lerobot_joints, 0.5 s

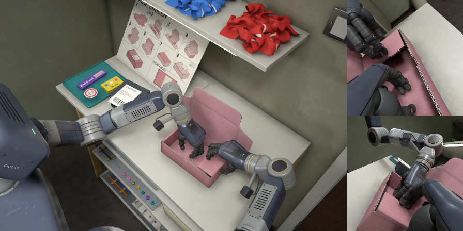R joints 37 65 -64 55 118 -85 -82, 550 -122 72, -1 44 -90, -4 89 44, 48, tips 15 5 125, 23 68 125, 6 68 125, -10 40 64, -21 39 58. L joints 3 54 -34 65 52 -90 -46, 544 -8 20, -1 10 -99, -16 98 10, 26, tips 16 -26 125, 24 -67 126, 6 -67 126, -10 -40 66, -21 -39 59. Torso joints 462. Base. Camera 47 -382 925, 48 44 -76, 71 -70 4
{"right_j1.pos": 37.1, "right_j2.pos": 65.3, "right_j3.pos": -64.1, "right_j4.pos": 55.4, "right_j5.pos": 117.7, "right_j6.pos": -84.7, "right_j7.pos": -81.9, "right_grip.pos": 50, "right_thumb_x.pos": 15.2, "right_thumb_y.pos": 5.1, "right_thumb_z.pos": 124.7, "right_index_x.pos": 23.4, "right_index_y.pos": 67.8, "right_index_z.pos": 124.7, "right_middle_x.pos": 6.1, "right_middle_y.pos": 68.4, "right_middle_z.pos": 124.7, "right_ring_x.pos": -9.9, "right_ring_y.pos": 40.1, "right_ring_z.pos": 63.9, "right_little_x.pos": -21.2, "right_little_y.pos": 39.0, "right_little_z.pos": 57.5, "left_j1.pos": 2.5, "left_j2.pos": 53.9, "left_j3.pos": -33.8, "left_j4.pos": 65.3, "left_j5.pos": 52.1, "left_j6.pos": -90.1, "left_j7.pos": -46.2, "left_grip.pos": 27, "left_thumb_x.pos": 15.5, "left_thumb_y.pos": -26.3, "left_thumb_z.pos": 124.7, "left_index_x.pos": 23.7, "left_index_y.pos": -67.3, "left_index_z.pos": 125.6, "left_middle_x.pos": 6.4, "left_middle_y.pos": -67.2, "left_middle_z.pos": 125.7, "left_ring_x.pos": -10.0, "left_ring_y.pos": -40.0, "left_ring_z.pos": 65.9, "left_little_x.pos": -21.2, "left_little_y.pos": -38.8, "left_little_z.pos": 59.4, "t1.pos": 462.2, "forward.pos": 0.0, "left.pos": 0.0, "turn_left.pos": 0.0}

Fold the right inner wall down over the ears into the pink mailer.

{"right_j1.pos": 36.9, "right_j2.pos": 65.9, "right_j3.pos": -65.1, "right_j4.pos": 55.7, "right_j5.pos": 116.9, "right_j6.pos": -84.1, "right_j7.pos": -81.2, "right_grip.pos": 29, "right_thumb_x.pos": 15.3, "right_thumb_y.pos": 12.8, "right_thumb_z.pos": 124.9, "right_index_x.pos": 23.4, "right_index_y.pos": 64.0, "right_index_z.pos": 124.8, "right_middle_x.pos": 6.1, "right_middle_y.pos": 64.5, "right_middle_z.pos": 124.7, "right_ring_x.pos": -9.8, "right_ring_y.pos": 41.0, "right_ring_z.pos": 61.1, "right_little_x.pos": -20.7, "right_little_y.pos": 40.0, "right_little_z.pos": 55.6, "left_j1.pos": 2.4, "left_j2.pos": 53.2, "left_j3.pos": -34.7, "left_j4.pos": 64.4, "left_j5.pos": 51.0, "left_j6.pos": -89.8, "left_j7.pos": -46.6, "left_grip.pos": 32, "left_thumb_x.pos": 15.4, "left_thumb_y.pos": -26.5, "left_thumb_z.pos": 124.7, "left_index_x.pos": 24.7, "left_index_y.pos": -76.2, "left_index_z.pos": 127.6, "left_middle_x.pos": 6.5, "left_middle_y.pos": -67.2, "left_middle_z.pos": 125.7, "left_ring_x.pos": -10.1, "left_ring_y.pos": -40.0, "left_ring_z.pos": 66.1, "left_little_x.pos": -20.8, "left_little_y.pos": -38.8, "left_little_z.pos": 59.3, "t1.pos": 461.2, "forward.pos": 0.0, "left.pos": 0.1, "turn_left.pos": 0.0}
